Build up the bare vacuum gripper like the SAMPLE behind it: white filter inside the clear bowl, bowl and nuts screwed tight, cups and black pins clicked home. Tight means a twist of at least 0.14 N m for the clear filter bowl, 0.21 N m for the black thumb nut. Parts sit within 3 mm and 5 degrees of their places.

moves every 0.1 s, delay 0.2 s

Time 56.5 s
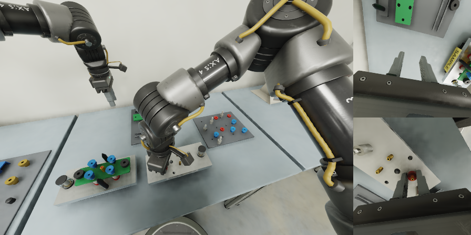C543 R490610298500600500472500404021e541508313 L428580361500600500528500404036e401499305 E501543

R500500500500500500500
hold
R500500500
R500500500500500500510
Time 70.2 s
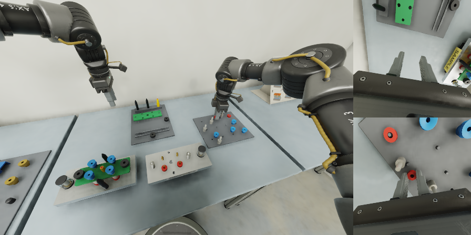C543 R559617378500600500499500400020e583528323 L428580361500600500528500404036e401499305 E501543

R483464483500492500500
R474470474500487500500
R467481467499484500500
R463491463499483500500
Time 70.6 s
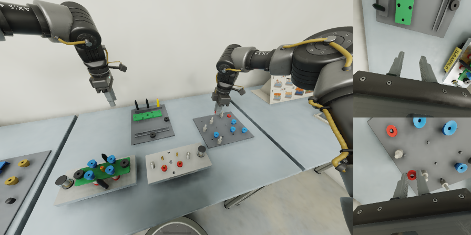C543 R554604374500600501506501400020e584518320 L428580361500600500528500404036e401499305 E501543

R461495462499482500500e494486495
R460497462499482500500e490487496
R461497462499482500500
R461497462500482501500
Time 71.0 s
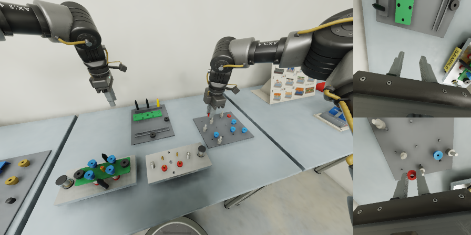C543 R536600356501600500534500406020e582512318 L428580361500600500528500404036e401499305 E501543

R461497462500482501500
R462497462499482500500
R461497462499482500500
R461497462499483500500e472491496
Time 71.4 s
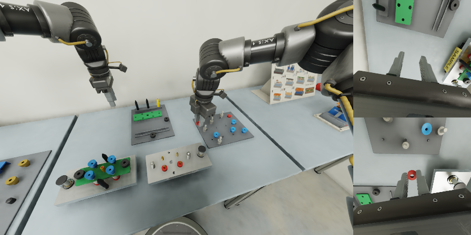C543 R522599342500600501555501416020e574509317 L428580361500600500528500404036e401499305 E501543

R462497462500483500500
R462496462500482500500
R461496462500482500500
R462498463499483500500
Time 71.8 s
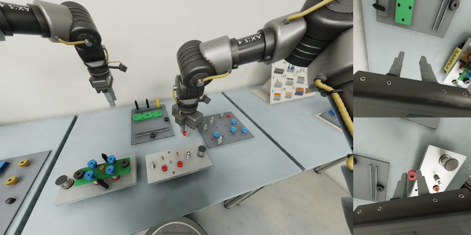C543 R506597326500600501575500433020e561505315 L428580361500600500528500404036e401499305 E501543

R462501464499482500500
R470507471500485501500
R482515482500491501500
R494516493499496500500
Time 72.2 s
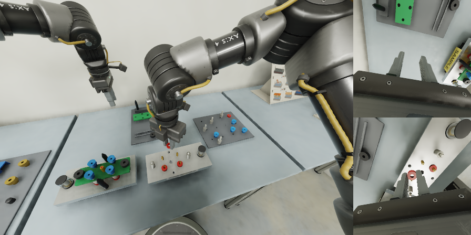C543 R490597311501600500589500455020e547504312 L428580361500600500528500404036e401499305 E501543

R499509499499498500500
hold
hold
hold
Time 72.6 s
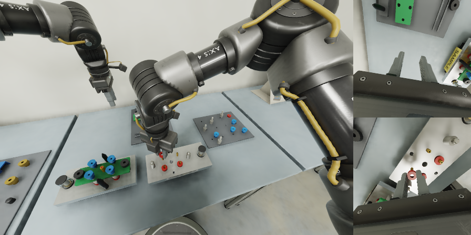C543 R487602307500600500592500461020e544507313 L428580361500600500528500404036e401499305 E501543

hold
R501504500
R500507500
R500510499e497503501
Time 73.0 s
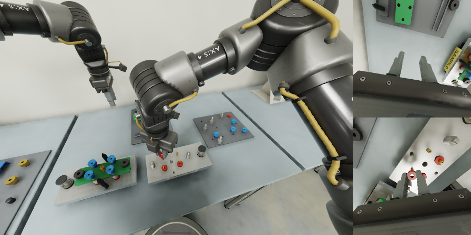C543 R487602308500600500592500461020e544508314 L428580361500600500528500404036e401499305 E501543

R500511499
R500514500
R500515500
R500510500
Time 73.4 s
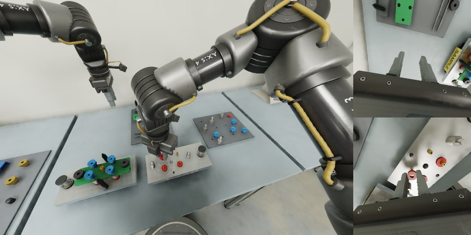C543 R487607307500600500592500460020e542510315 L428580361500600500528500404036e401499305 E501543

hold
hold
R500501500501500500510
R500501500500500500509
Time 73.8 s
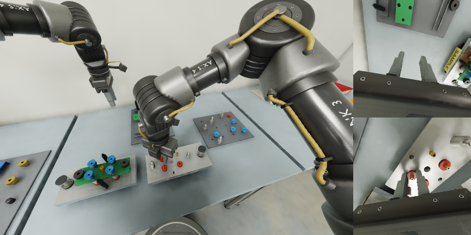C543 R487609307500600500592500461020e542512315 L428580361500600500528500404036e401499305 E501543

R500501500500500500500
hold
R500499500
R500494500
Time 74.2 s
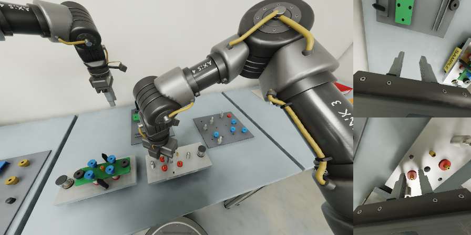C543 R487610307500600500592500460029e542512315 L428580361500600500528500404036e401499305 E501543

R501488500
R504481503
R510478507
R523483518
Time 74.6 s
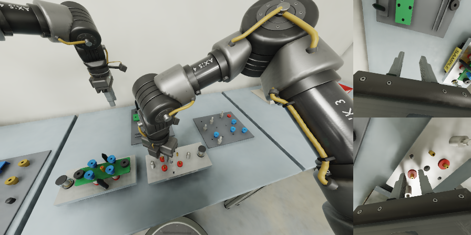C543 R487606307500600500592500461029e543509314 L428580361500600500528500404036e401499305 E501543

R536492528
R543498534
R543500535e540499503
R542500534e538499501
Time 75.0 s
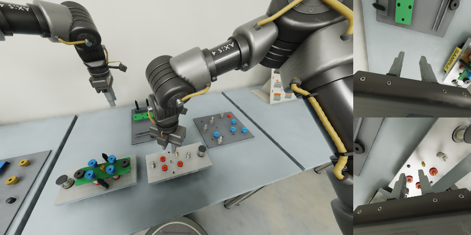C543 R500601318500600500592500460029e558507316 L428580361500600500528500404036e401499305 E501543

R542499533500500500510e536500500
R543500534
R543501535
R543501535
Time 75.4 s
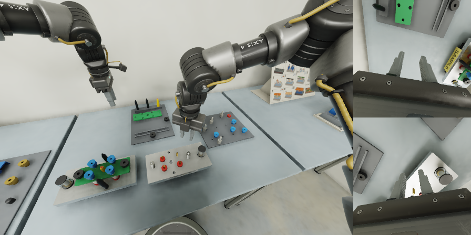C543 R518601333500600500592500461039e574507316 L428580361500600500528500404036e401499305 E501543

R543500534
R543500534
R543500534
R543500535e514502497
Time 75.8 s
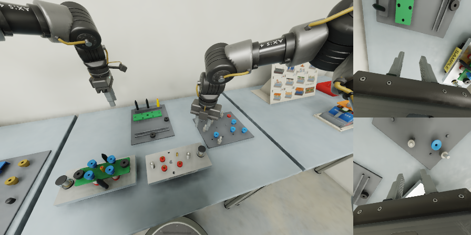C543 R534601346500600500592500461039e585509315 L428580361500600500528500404036e401499305 E501543

R542500534
R542499534e510508501
R542500534e508513505
R542501534e504513506
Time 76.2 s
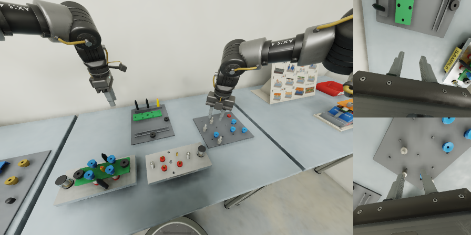C543 R554601362500600500592500461039e591511315 L428580361500600500528500404036e401499305 E501543

R542501534
R541503534e495518509
R537505531e490521511
R526513521
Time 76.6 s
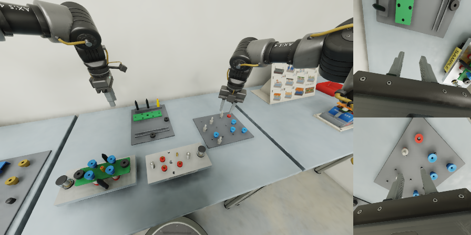C543 R570602375499600499592500461039e591518318 L428580361500600500528500404036e401499305 E501543

R514519512
R504514504
hold
hold
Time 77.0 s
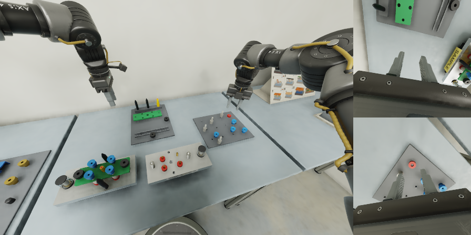C543 R580607383500600499592500461039e588524321 L428580361500600500528500404036e401499305 E501543

hold
hold
R499514501e503512503
R499528500e506521505
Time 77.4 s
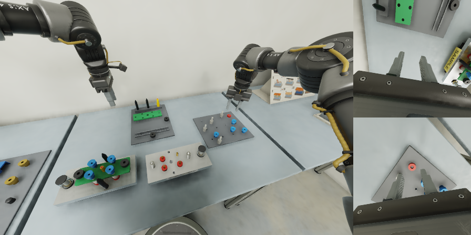C543 R580607383500600500592500461039e589524321 L428580361500600500528500404036e401499305 E501543

R500532499e505522505
R500526500
R500515500
hold
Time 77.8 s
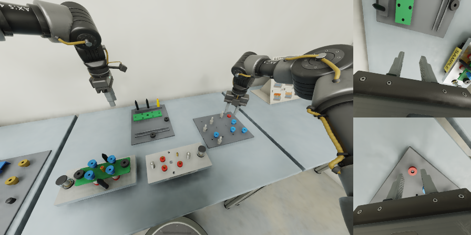C543 R579619383500600500592500461039e590532323 L428580361500600500528500404036e401499305 E501543

hold
hold
R500500500500500500462
hold
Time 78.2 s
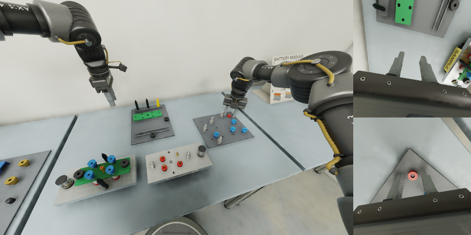C543 R579620383500600500592500460039e590533323 L428580361500600500528500404036e401499305 E501543

hold
hold
hold
hold
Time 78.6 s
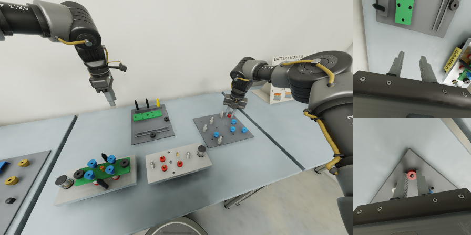C543 R579620383500600500592500460020e590533323 L428580361500600500528500404036e401499305 E501543

R500499500
R500493500
R499485500
R497476497
R493471493
R482472483
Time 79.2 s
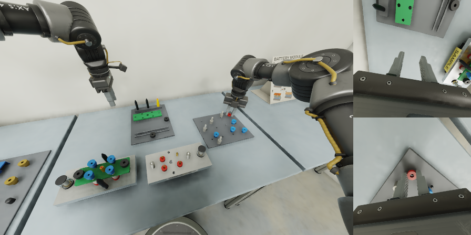C543 R579616383500600500592500461020e590530322 L428580361500600500528500404036e401499305 E501543

R470476472
R463482466
R460489463
R458492462e502484493
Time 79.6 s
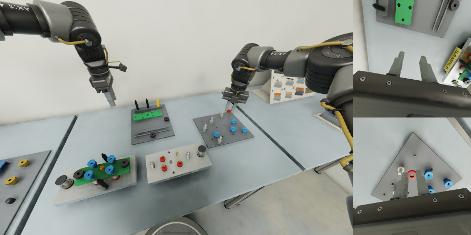C543 R568604373500600501592500460020e595521318 L428580361500600500528500404036e401499305 E501543

R459492463e495480493
R459492462e492485496
R458493461e490490498
R458493462
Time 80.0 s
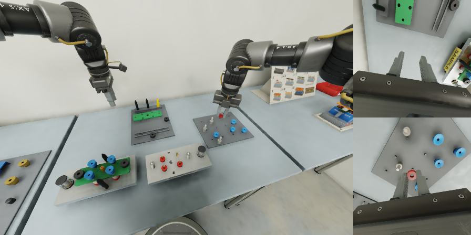C543 R553601359500600501592500461020e594514315 L428580361500600500528500404036e401499305 E501543

R458493463
R458492463
R458492462
R459493462
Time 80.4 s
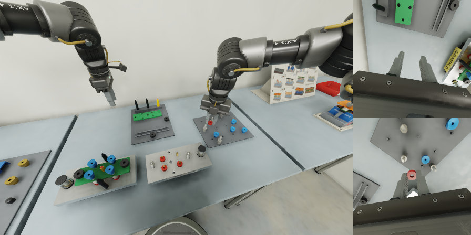C543 R533598341500600501592500460020e587511316 L428580361500600500528500404036e401499305 E501543

R459493462
R458492463e466489499
R458493463
R460501464
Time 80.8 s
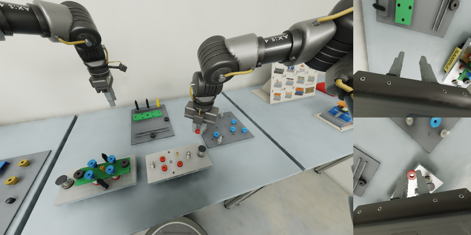C543 R516594325500600500592500460020e574507316 L428580361500600500528500404036e401499305 E501543

R465511468
R478519479
R490522491
R498515498
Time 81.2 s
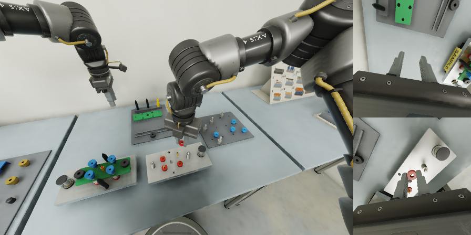C543 R502598312500600500592500461020e560508317 L428580361500600500528500404036e402499305 E501543

R500505499
hold
hold
R500504500
